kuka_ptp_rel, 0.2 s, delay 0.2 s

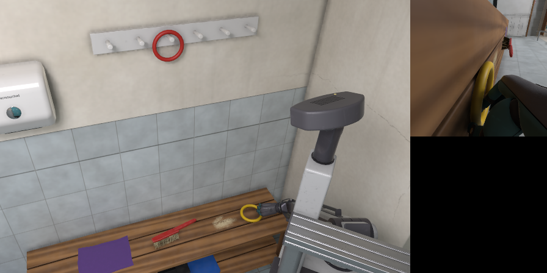R joints -25 49 287 -100 55 -7, 584 431 11, 52 59 -62, -75 66 0, 1, tips 14 34 122, 16 65 122, 6 36 87, -9 31 78, -18 32 70. Torso joints 604. Camera -967 182 1750, 73 30 -61, 41 -91 3

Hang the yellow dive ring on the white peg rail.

PTP_REL {A1 0.11, A2 0.65, A3 -7.3, A4 -0.51, A5 0.21, A6 0.76}
GRIP(0.0)
SET_thumb({thumb_x 0.0, thumb_y -1.6, thumb_z 0.8})
SET_index({index_x 0.0, index_y 3.3, index_z 0.9})
SET_middle({middle_x 0.0, middle_y -1.6, middle_z -3.4})
SET_ring({ring_x 0.1, ring_y -0.5, ring_z -1.7})
SET_little({little_x -0.1, little_y -0.9, little_z -3.5})
